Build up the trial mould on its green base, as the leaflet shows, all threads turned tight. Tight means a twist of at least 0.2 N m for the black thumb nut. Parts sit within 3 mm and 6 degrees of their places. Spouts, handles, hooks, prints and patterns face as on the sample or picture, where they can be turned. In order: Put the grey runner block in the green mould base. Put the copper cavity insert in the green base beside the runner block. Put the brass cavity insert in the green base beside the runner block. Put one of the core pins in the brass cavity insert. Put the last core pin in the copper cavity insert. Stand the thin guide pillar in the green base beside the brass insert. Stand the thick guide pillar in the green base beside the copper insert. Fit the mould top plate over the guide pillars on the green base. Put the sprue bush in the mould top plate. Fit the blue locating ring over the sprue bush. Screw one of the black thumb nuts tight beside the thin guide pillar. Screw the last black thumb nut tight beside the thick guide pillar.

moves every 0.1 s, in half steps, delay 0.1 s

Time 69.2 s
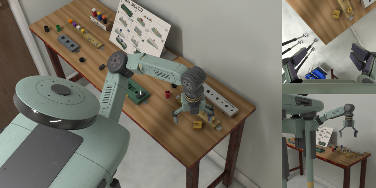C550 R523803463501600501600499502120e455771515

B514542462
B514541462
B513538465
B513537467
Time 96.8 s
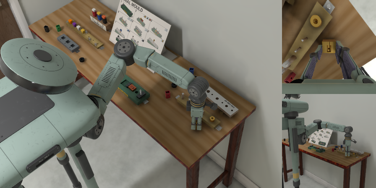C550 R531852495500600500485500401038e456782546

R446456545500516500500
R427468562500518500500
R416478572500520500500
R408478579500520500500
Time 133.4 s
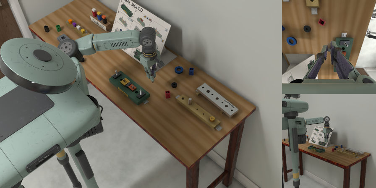C550 R480830554500600501425501434009e390783552

R391496554e407482453
R391496554e413482448
R402496547e428498456
R416500540
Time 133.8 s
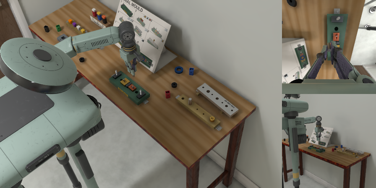C550 R457829565500600500425500434009e370782543

R438506531
R457518522
R479540511
R492558504
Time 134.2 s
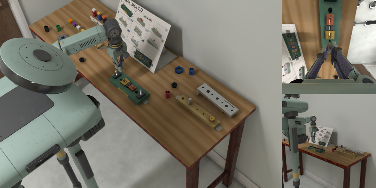C550 R443830572500600500425500434009e361785537

R498552500
R500536500
R500518500
hold
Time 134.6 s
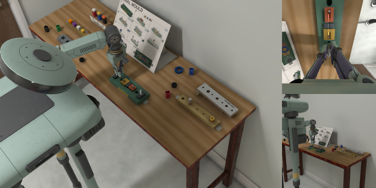C550 R442840573500600500425500434009e359790537

hold
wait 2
R502500500
R502502500498500500500
R500506500
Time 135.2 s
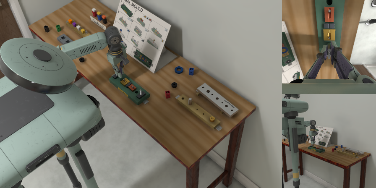C550 R442841573500600500425500434009e359790537

R500508500
R500508500
R500510500
R500510500
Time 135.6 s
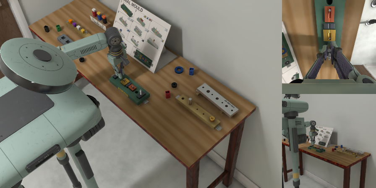C550 R442843573500600499425499434009e359791538

R500510498
R500514498
R500518500
R500520500
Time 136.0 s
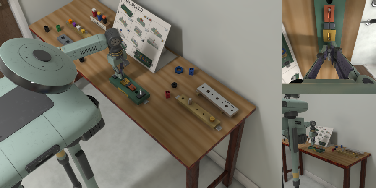C550 R442844573500600500425500434009e359792538

R500522500
R500526500
R500528500
R500532500
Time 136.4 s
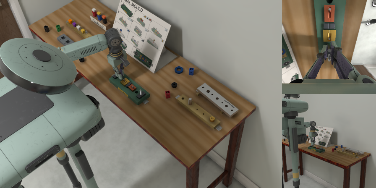C550 R442845573500600500425500434009e359792538

R500534500
R500534498
hold
hold
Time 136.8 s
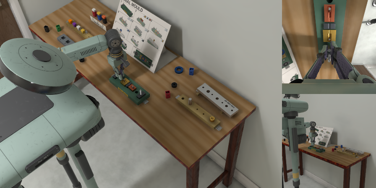C550 R442846573500600501425500434009e359793538

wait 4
R500532500
R500534500
R500538500
R500540500
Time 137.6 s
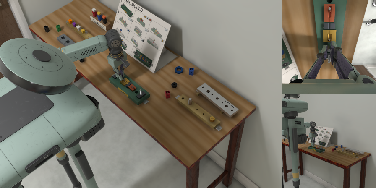C550 R442846573500600500425500434009e359793538

R500540500
R500538500
R500538500
hold
hold
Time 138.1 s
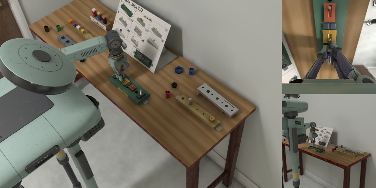C550 R442848573500600501425500434009e359794538

hold
R500520500
R500506500
R500504500
R500502500
hold
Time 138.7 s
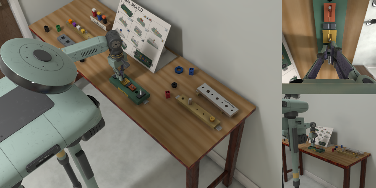C550 R442848573500600500425500434009e359793538

hold
R500502498500500500510
hold
R500502500
hold
